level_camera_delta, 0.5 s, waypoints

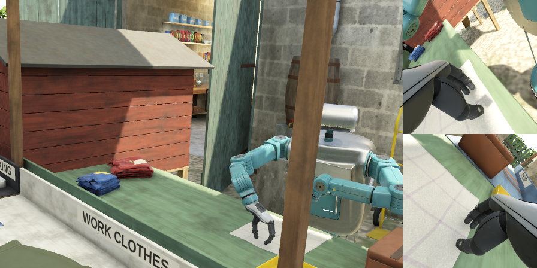R 274 688 1434, 0 100 0, 73 0 -68, 35, tips 15 22 124, 22 72 126, 4 72 125. L 448 688 1621, 0 100 0, 73 0 -68, 35, tips 15 -22 125, 22 -72 125, 4 -72 125. Base. Camera 718, 1 20 98, 100 -6 0

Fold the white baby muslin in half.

R500516499500500500501t500500500i500500500m500500500 L500515501500500500501t500500500i500500500m500500500 B500500500
